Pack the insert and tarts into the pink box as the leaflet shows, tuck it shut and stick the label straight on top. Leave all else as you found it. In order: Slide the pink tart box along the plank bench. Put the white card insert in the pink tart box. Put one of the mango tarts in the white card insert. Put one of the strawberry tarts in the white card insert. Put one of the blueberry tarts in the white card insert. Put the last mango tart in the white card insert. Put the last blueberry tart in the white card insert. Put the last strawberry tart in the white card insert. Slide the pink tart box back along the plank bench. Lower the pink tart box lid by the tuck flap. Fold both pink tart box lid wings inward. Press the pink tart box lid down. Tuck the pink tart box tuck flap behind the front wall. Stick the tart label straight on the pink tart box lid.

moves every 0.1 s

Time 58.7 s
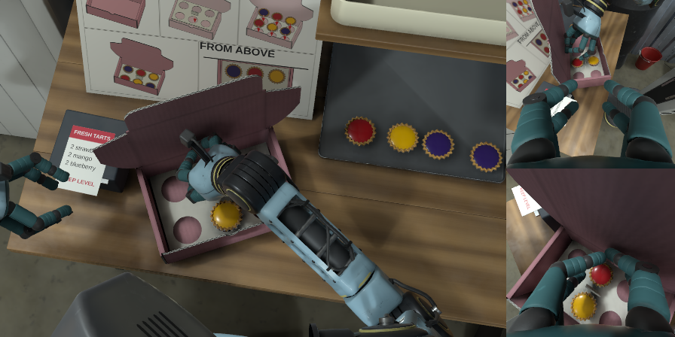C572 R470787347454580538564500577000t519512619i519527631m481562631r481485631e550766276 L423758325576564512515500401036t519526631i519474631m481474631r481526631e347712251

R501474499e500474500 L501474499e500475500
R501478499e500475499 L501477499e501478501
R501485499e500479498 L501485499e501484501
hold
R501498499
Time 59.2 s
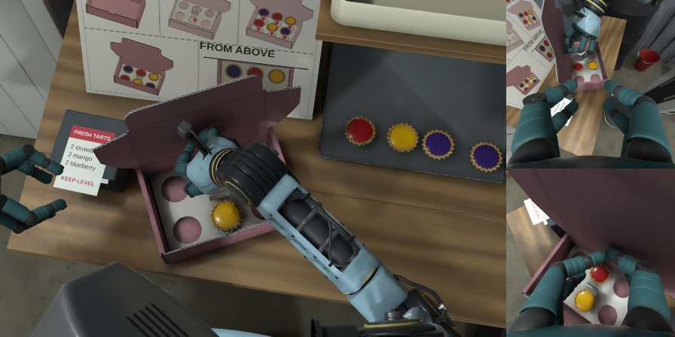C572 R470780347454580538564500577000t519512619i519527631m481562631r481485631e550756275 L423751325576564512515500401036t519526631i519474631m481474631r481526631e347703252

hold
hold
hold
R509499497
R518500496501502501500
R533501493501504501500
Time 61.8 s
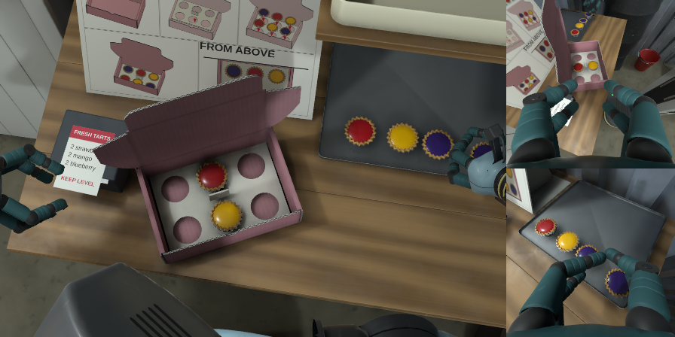C572 R584792355470569566591500542000t519512619i519527631m481562631r481485631e590728247 L423751325576564512515500401036t519526631i519474631m481474631r481526631e347703252

R532505505502505501500
R518503502501503500500
R508501500
hold
hold
hold
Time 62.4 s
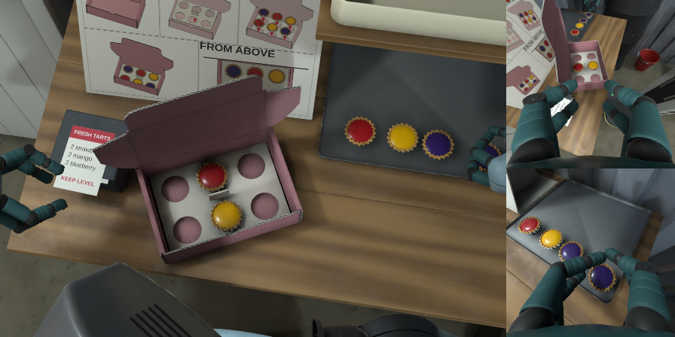C572 R591794356472568568592500539000t519512619i519527631m481562631r481485631e589731249 L423751325576564512515500401036t519526631i519474631m481474631r481526631e347703252

hold
hold
R499505500
R499512500
R499518500
R499520500
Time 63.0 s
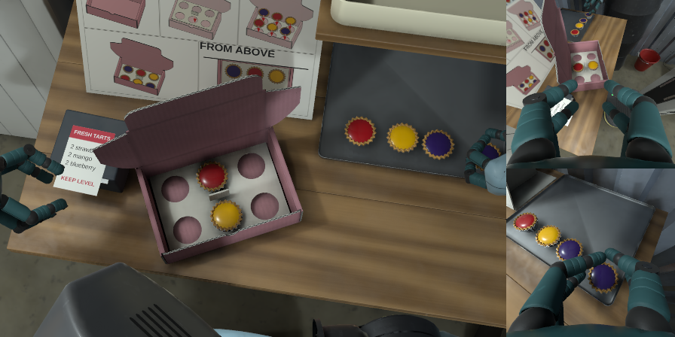C572 R591798357472568568592500539000t519512619i519527631m481562631r481485631e587733250 L423751325576564512515500401036t519526631i519474631m481474631r481526631e347703252

R500519500
R500516499
R500510499
hold
hold
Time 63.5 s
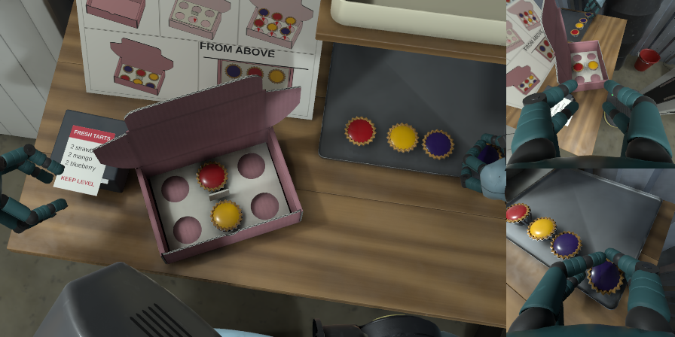C572 R590804357472568568592500539000t519512619i519527631m481562631r481485631e585736252 L423751325576564512515500401036t519526631i519474631m481474631r481526631e347703252

hold
Rm500497500r500505500
Rm500496500
Rr500505500
Rm500496500r500504499
Rm500494501r500506499
Rm500493501r500506499
Rr500507498
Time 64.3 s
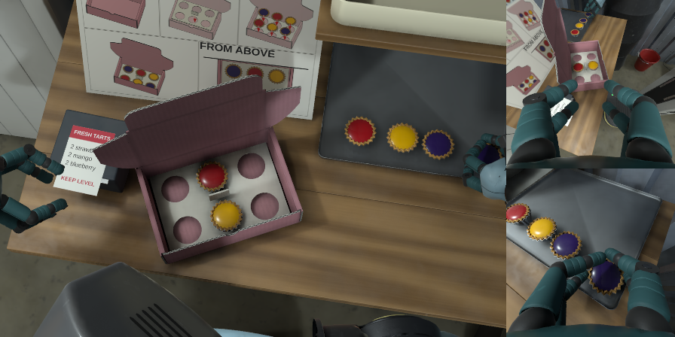C572 R591804357472568568592500539000t519512619i519527631m481558631r481490632e585736252 L423751325576564512515500401036t519526631i519474631m481474631r481526631e347703252

Rr500508497
Rr500509496
hold
hold
R500489499
R498479498
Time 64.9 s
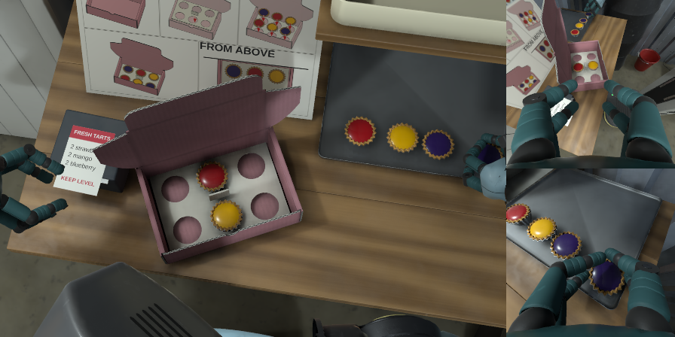C572 R591803357472568568592500539000t519512619i519527631m481559630r481491631e585736252 L423751325576564512515500401036t519526631i519474631m481474631r481526631e347703252

R489470496500498500500e514480489
R475468493500495500500
R459474490500492500500
R447482488500490501500
R441488487500488501500
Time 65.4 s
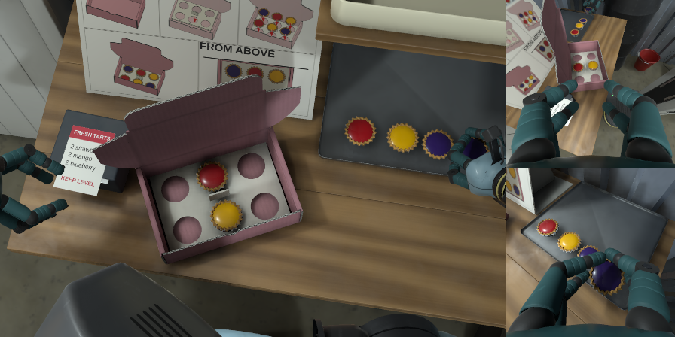C572 R578791354467568565589499545000t519512619i519527631m481559630r481491631e590728246 L423751325576564512515500401036t519526631i519474631m481474631r481526631e347703252

R439489486500487501500
R439490485500487501500e504493499
R439490485500487501500
R438491485500488501500
R438490485500488500500
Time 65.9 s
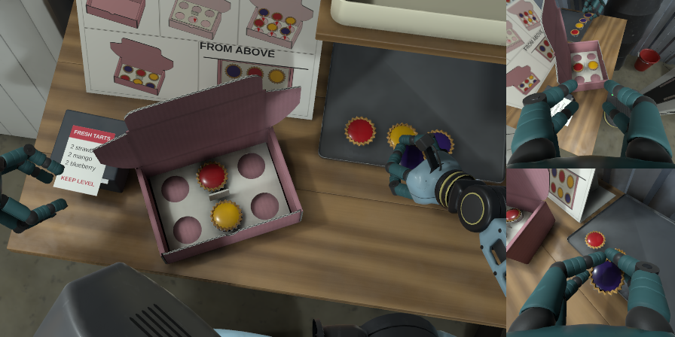C572 R551787348455568558579500561000t519512619i519527631m481559630r481491631e591725246 L423751325576564512515500401036t519526631i519474631m481474631r481526631e347703252

R439490485500489500500
R439490485500489501500
R439491485500489501500
R439491486501490501500
R438491486500490501500
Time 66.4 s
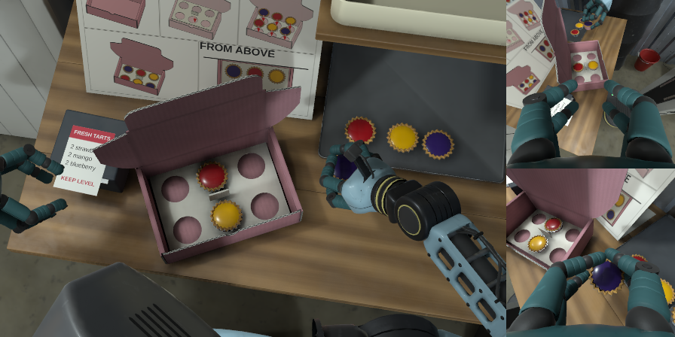C572 R523783343447568550568500573000t519512619i519527631m481559630r481491631e589731249 L423751325576564512515500401036t519526631i519474631m481474631r481526631e347703252

R438491487500490500500
R437493490500490500500
R437495493500491500500
R437497495500492501500
R437498497500493501500
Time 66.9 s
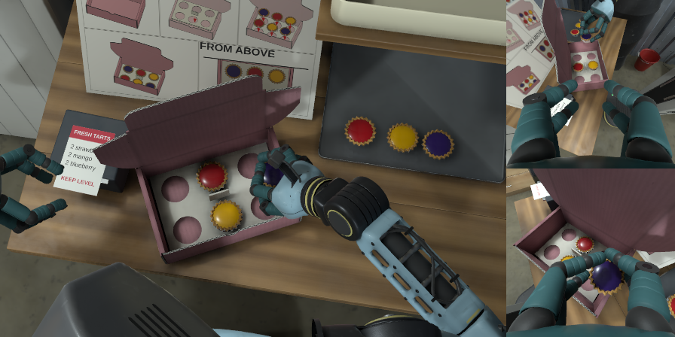C572 R495781339441568542558500581000t519512619i519527631m481559630r481491631e576745256 L423751325576564512515500401036t519526631i519474631m481474631r481526631e347703252

R436499498500493501500
R436499498501493500500
R437499498501493500500
R440500498500493500500
R452505498500494500500
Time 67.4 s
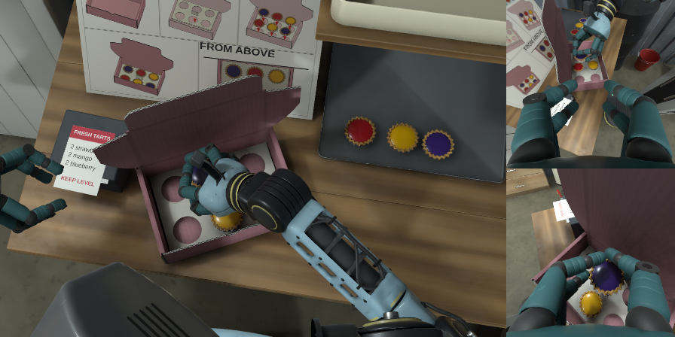C572 R467781339436568536549500587000t519512619i519527631m481559630r481491631e557756266 L423751325576564512515500401036t519526631i519474631m481474631r481526631e347703252

R466510498
R482510498
R494506498500499501500
R499502499500499501500
hold
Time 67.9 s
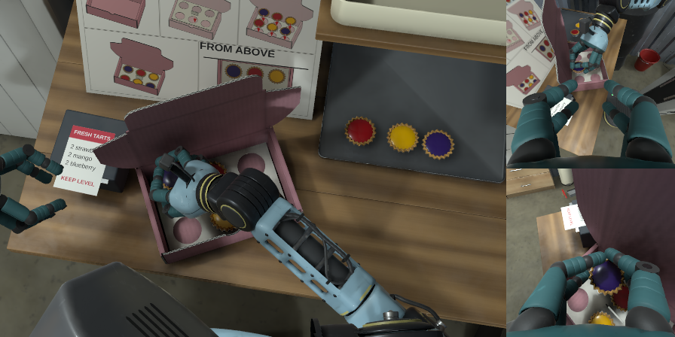C572 R458784339435568534546500589000t519512619i519527631m481559630r481491631e550757269 L423751325576564512515500401036t519526631i519474631m481474631r481526631e347703251

hold
hold
R499509500
R497519500
R496528501
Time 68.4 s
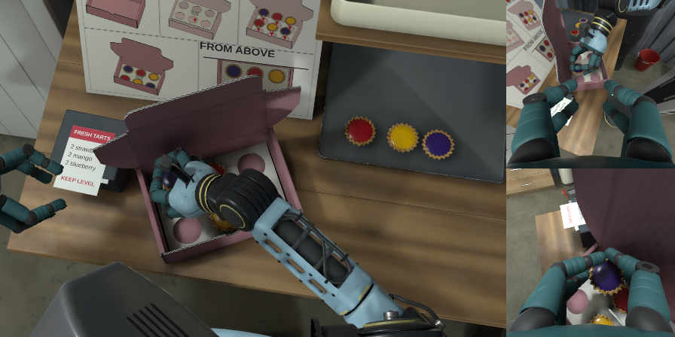C572 R457787339435568534546500589000t519512619i519527631m481559630r481491631e549757269 L423751325576564512515500401036t519526631i519474631m481474631r481526631e347703251

R496532501
R497530501
R499526500
R500522499
R501519499
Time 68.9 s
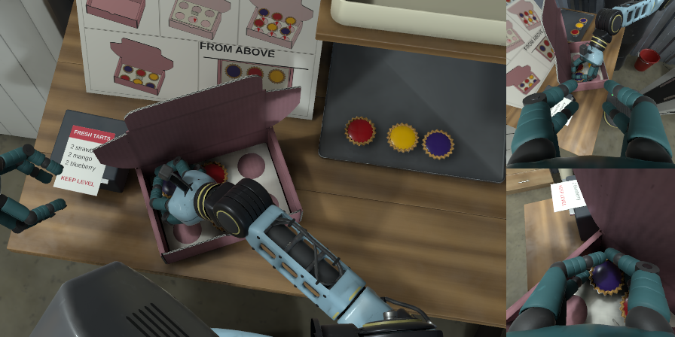C572 R455800340435568534546500589000t519512619i519527631m481559630r481491631e547758268 L423751325576564512515500401036t519526631i519474631m481474631r481526631e347703251

R501512499
hold
hold
hold
Rm500502500r500496499
Rm500501501
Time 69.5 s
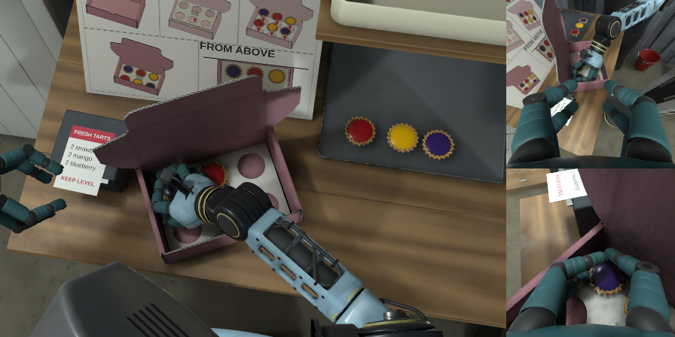C572 R455803340435568534546500589000t519512619i519527631m481559630r481491631e546758268 L423751325576564512515500401036t519526631i519474631m481474631r481526631e347703251

Rm500500501
Rm500501501r500495500
Rm500502500
Rr500498501
hold
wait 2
